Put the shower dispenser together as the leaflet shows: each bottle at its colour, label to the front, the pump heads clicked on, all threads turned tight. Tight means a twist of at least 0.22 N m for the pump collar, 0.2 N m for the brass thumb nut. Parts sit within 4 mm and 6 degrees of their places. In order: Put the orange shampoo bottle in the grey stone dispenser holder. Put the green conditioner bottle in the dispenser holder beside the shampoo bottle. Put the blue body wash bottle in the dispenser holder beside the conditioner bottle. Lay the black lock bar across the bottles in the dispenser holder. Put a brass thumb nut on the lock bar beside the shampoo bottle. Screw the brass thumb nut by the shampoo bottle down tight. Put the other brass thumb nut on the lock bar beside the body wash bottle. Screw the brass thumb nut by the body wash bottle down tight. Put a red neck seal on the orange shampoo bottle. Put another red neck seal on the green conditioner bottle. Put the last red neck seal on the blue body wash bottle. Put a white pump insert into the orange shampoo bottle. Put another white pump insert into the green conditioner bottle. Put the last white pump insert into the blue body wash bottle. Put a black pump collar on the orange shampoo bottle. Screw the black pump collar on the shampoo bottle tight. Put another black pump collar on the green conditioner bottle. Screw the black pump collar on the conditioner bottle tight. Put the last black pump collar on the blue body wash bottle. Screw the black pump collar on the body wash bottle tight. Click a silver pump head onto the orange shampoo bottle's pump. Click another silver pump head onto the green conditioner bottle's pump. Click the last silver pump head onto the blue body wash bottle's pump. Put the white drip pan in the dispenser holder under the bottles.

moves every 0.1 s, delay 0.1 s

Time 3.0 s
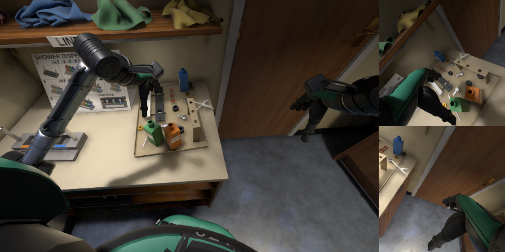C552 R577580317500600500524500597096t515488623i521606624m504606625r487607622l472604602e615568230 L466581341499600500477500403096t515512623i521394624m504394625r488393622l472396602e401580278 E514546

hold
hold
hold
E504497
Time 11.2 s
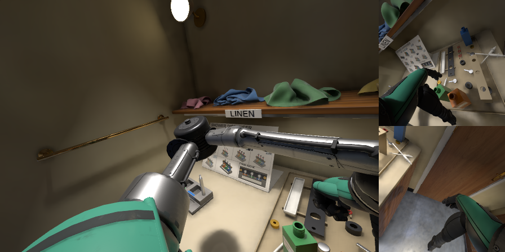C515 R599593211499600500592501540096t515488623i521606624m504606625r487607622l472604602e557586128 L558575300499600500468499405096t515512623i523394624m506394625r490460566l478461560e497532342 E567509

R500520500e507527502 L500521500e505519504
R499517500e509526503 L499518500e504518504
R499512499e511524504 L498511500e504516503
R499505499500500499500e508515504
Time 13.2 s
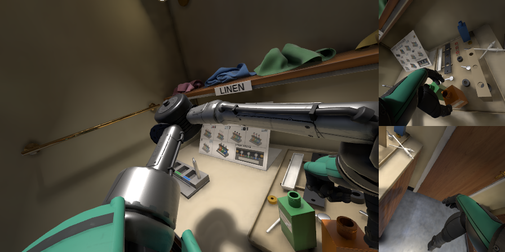C516 R592586208500600500592500540096t515488623i521606624m504606625r487607622l472604602e554583127 L550568297500600499468500405061t515490624i524415626m506414625r490460566l479461559e487519339 E567509

L500500500500500501500i500499500
L499506501e500500500
L498515503m500499500e497498500
L497523504e495495499
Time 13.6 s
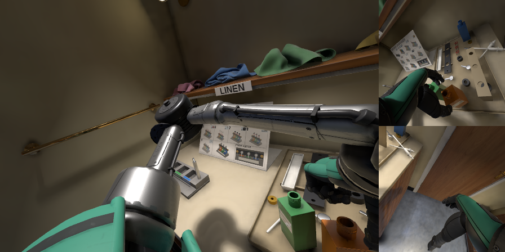C516 R592586208500600500592500540096t515488623i521606624m504606625r487607622l472604602e554583127 L549571297499600499468499405062t515492624i524414626m506415625r490460566l479461559e487519339 E567509

L498526503e497495499
L498525502e500500500
L499522501e502503501
L499515501
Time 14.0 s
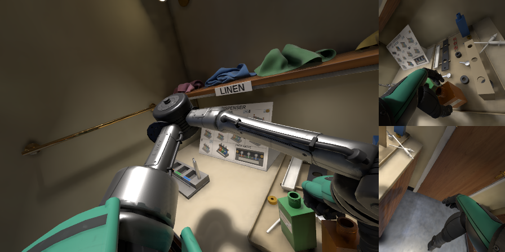C516 R592587208500600500592500540096t515488623i521606624m504606625r487607622l472604602e554583127 L549582298499600499468499405062t515492624i524414626m506414625r490460566l479461559e487519339 E567509

hold
L500501500
Lt500499500m500501500
Lt500494500i500505500m500506500
Lt500488500i500511500m500512500
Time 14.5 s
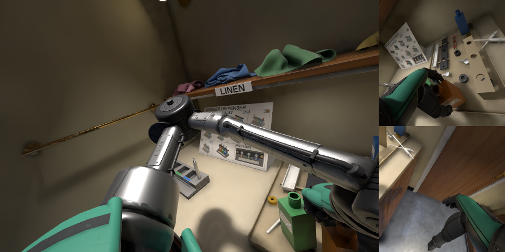C516 R592587208500600500592500540096t515488623i521606624m504606625r487607622l472604602e554583127 L549583298499600500468499405060t515490624i524415626m506416625r490460566l479461559e487519339 E567509

Lt500494500i500507500m500507500
Lt500494499i500502499r500500499
Lt501487498i499504499m500505498r500500497l500500498
Lt501479496i499508499m500509497l500500497
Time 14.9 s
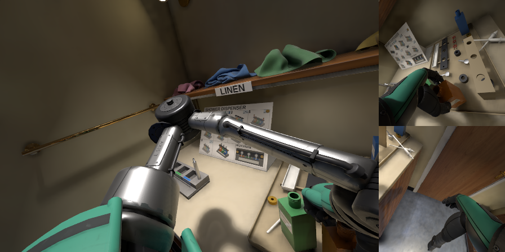C516 R592587208500600500592500540096t515488623i521606624m504606625r487607622l472604602e554583127 L549583298499600500468499405046t515483624i524421625m506422625r490460565l479461559e487519339 E567509

L500500500i499509499m500510497r500500497
Lt501479496i499511499m500512497r500500497l501499497
Lr500500497
Lr500500497l501499498
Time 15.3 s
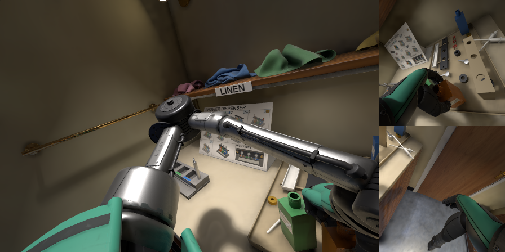C516 R592587208500600500592500540096t515488623i521606624m504606625r487607622l472604602e554583127 L549583298499600500468499405045t515482624i523423625m506423625r490460561l479460555e487519339 E567509

Lr500500497l500500498
L500497500
L499484500r500499497l500500498
L499469500
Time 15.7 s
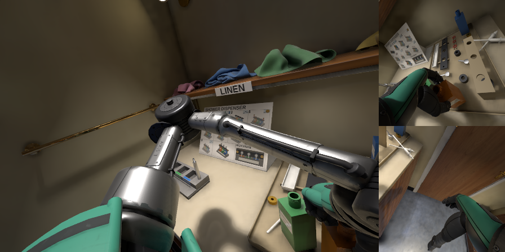C516 R592587208500600500592500540096t515488623i521606624m504606625r487607622l472604602e554583126 L549579298499600500468499405045t515483624i523423625m506423625r490459558l479460552e487519339 E567509

L499453500500501500500
L499444501500502500500r499499499l500499499e487482495
L499439502500503500500e486481494
L498439504500503500500e486483494
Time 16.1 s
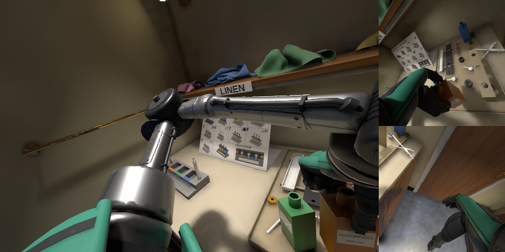C516 R592587208500600500592500540096t515488623i521606624m504606625r487607622l472604602e554583127 L548557299500600499465499406045t515483624i523423625m506423625r490458556l478459551e482512337 E567509

L496441508500504500500r500498499l500499499e486488496
L493445513500504500500e484492498
L490458520501504500500e481498502
L488475527501504500500
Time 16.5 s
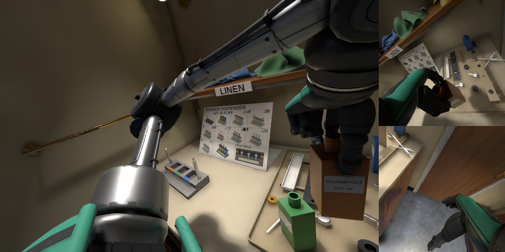C516 R592587208500600500592500540096t515488623i521606624m504606625r487607622l472604602e554583127 L546538304500600500460499408045t515483624i523423625m506423625r490457556l478458550e475509337 E567509

L486496536500504500500
L485511543500504500500
L489514549500504500500
L493506550500505500500
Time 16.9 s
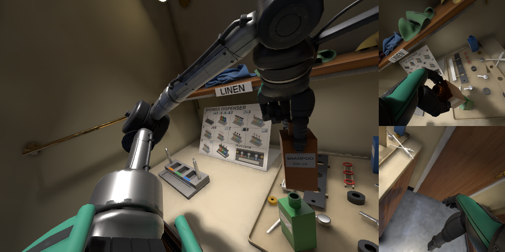C516 R592587208500600500592500540096t515488623i521606624m504606625r487607622l472604602e554583126 L541540320500600499455499411045t515483624i523423625m506423625r490457556l478458550e463520342 E567509

L493497547500505500500
L488491544501505500500
L476491543501505500500
L463494542501506500500
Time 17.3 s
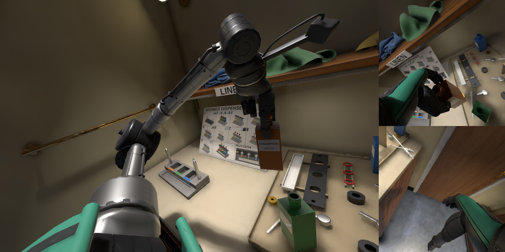C516 R592587208500600500592500540096t515488623i521606624m504606625r487607622l472604602e554583127 L535538339499600499448499414045t515483624i523423625m506423625r490457556l478458550e452530344 E567509

L455497541501506499500
L453497539501506499500
L453497538500506500500
Re501500500 L453497537500506501500e472523488
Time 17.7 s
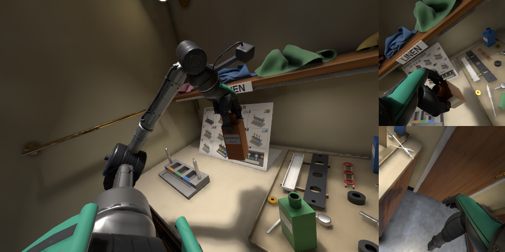C516 R592587208500600500592500540096t515488623i521606624m504606625r487607622l472604602e554583127 L515537357500600499440500420045t515483624i523423625m506423625r490457556l478458550e438543341 E567509

L453497537500506501500e474519488
L452496537501506501500e477515488
L453494537501506500500e480510489
L453495537501506500500
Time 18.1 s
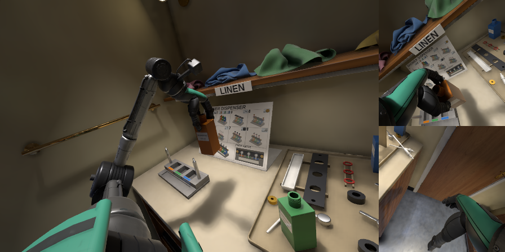C516 R592586208500600500592500540096t515488623i521606624m504606625r487607622l472604602e554583126 L495535373500600500434500425045t515483624i523423625m506423625r490457556l478458550e428549336 E567509

L454498538500506500500
L455501540500506500500
L457506542501505500500
L460511543501505500500e498503498
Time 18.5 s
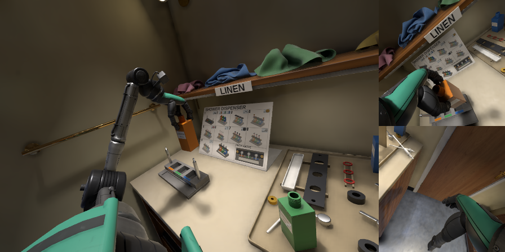C516 R592586208500600500592500540096t515488623i521606624m504606625r487607622l472604602e554583126 L479536387500600499429500430045t515483624i523423625m506423625r490457556l478458550e424551333 E567509

L465518544501505501500e500504499
L470524545501505501500e502501501
L475531545501504500500e501500501
L478535543501504500500e503499502
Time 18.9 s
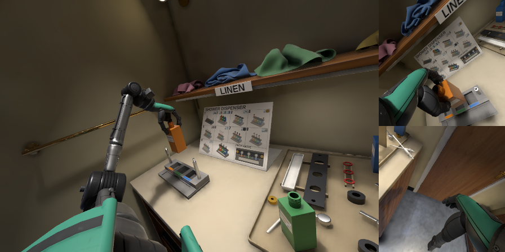C516 R592586208500600500592500540096t515488623i521606624m504606625r487607622l472604602e554582126 L464547407500600499424499435045t515483624i523423625m506423625r490457556l478458550e425551333 E567509

L480539541501503500500
L481539539501503500500
L481542537501502500500
L483541533501502500500
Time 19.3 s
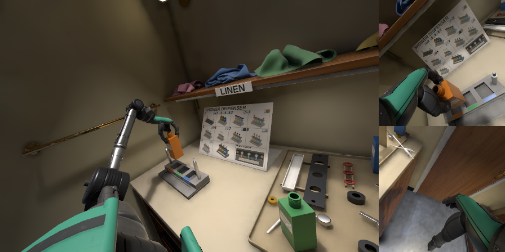C516 R592587208500600500592500540096t515488623i521606624m504606625r487607622l472604602e554583126 L457562421500600499421499439045t515483624i523423625m506423625r490457556l478458550e427550335 E567509

L487534525
L491523517
L496511508
hold
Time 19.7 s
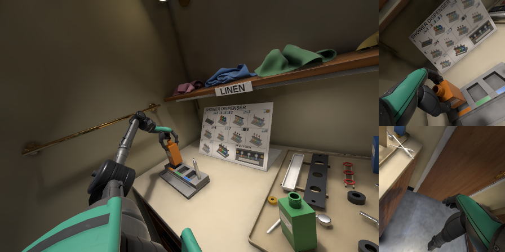C516 R592587208500600500592500540096t515488623i521606624m504606625r487607622l472604602e554583126 L453573428500600500420500439045t515483624i523423625m506423625r490457556l478458550e431548337 E567509

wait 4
L501499500
hold
L501499500
hold
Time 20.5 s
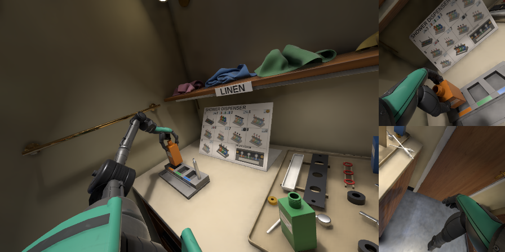C516 R592587208500600500592500540096t515488623i521606624m504606625r487607622l472604602e554583126 L453573428500600500421500439045t515483624i523423625m506423625r490457556l478458550e430549337 E567509

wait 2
L499500499
L497500498
L495501498499500501500
L494501497498500501500
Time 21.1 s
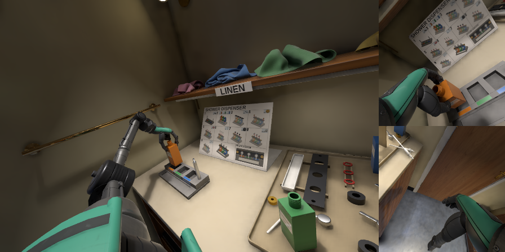C516 R592587208500600500592500540096t515488623i521606624m504606625r487607622l472604602e554583126 L452573428499600499421499439045t515483624i523423625m506423625r490457556l478458550e430549337 E567509

L495501497
L497503498499500500500
L499505499
L499506500
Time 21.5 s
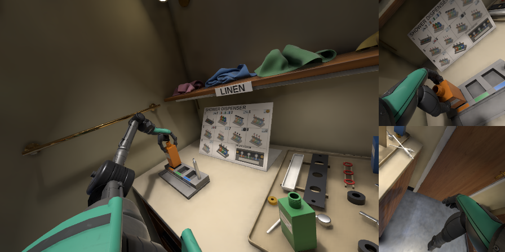C516 R592587208500600500592500540096t515488623i521606624m504606625r487607622l472604602e554583126 L451575427499600498421498439045t515483624i523423625m506423625r490457556l478458550e430549336 E567509

L500505500
L500505500
L500505500
L499506500t500478496i500510499m499511498
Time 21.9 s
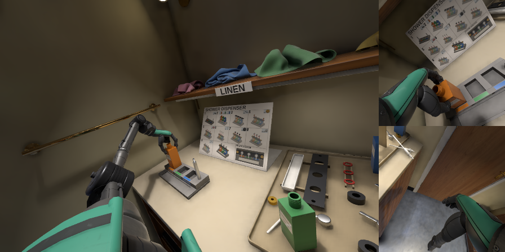C516 R592587208500600500592500540096t515488623i521606624m504606625r487607622l472604602e554583126 L451577427499600498421498439045t515483624i523423625m506423625r490457556l478458550e429550336 E567509

L500506500
L500506500
L500505500
L500505500t502480496i500509498
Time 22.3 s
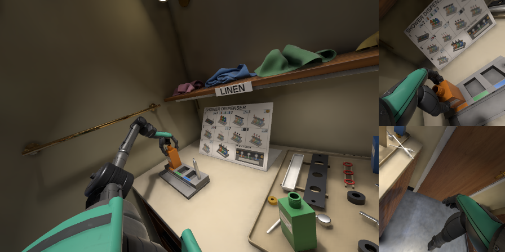C516 R592587208500600500592500540096t515488623i521606624m504606625r487607622l472604602e554583126 L451580427499600498421498439045t514482624i524423626m506422626r490457556l478458550e428550335 E567509

L500505499t502481496m500511497
L500505499t502482496m500510497
L500506500i499508499
L500506500t502480496i499509499m499511498
